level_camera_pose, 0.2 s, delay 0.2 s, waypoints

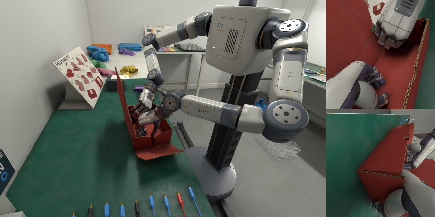R -111 473 699, -69 70 -19, 32 6 -95, 10, tips 15 31 124, 21 56 126, 4 55 125, -13 57 121, -27 54 109. L -34 478 570, 0 100 0, 95 0 -32, 20, tips 16 -30 124, 21 -65 125, 4 -67 125, -12 -67 122, -28 -69 109. Base. Camera 496, 3 52 85, 100 -6 0
R472618425431570481532506405010t500500500i500500500m500500500r500500500l500500500 L491620393500600500595500468020t500500500i500500500m500500500r500500500l500500500 B500500500

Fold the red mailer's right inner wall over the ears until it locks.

R473620426428567479532505405005t500502500i500495500m500495500r500496500l500499500 L491609392500600500595500469026t501502501i500494501m499498500r500499500l500499500
